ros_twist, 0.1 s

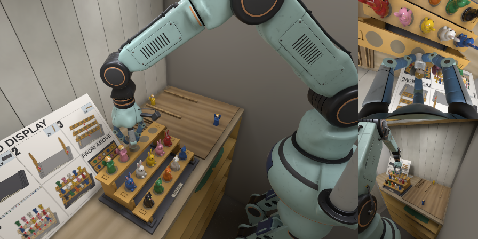R 502 292 167, 0 0 -100, 16 99 0, 16, tips 0 -14 146, 15 9 146, -15 9 146. Base. Camera 118 630 643, 40 -67 -62, -86 -51 0

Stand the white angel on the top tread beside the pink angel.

twist: {linear: {x: -0.007, y: -0.011, z: -0.021}, angular: {x: 0.04, y: 0.04, z: -0.05}}
gripper: {position: 0.001}
thumb: {thumb_x: 0.000, thumb_y: 0.000, thumb_z: 0.000}
index: {index_x: 0.000, index_y: 0.000, index_z: 0.000}
middle: {middle_x: 0.000, middle_y: 0.000, middle_z: 0.000}
cmd_vel: {linear: {x: 0.000, y: 0.000}, angular: {z: 0.00}}
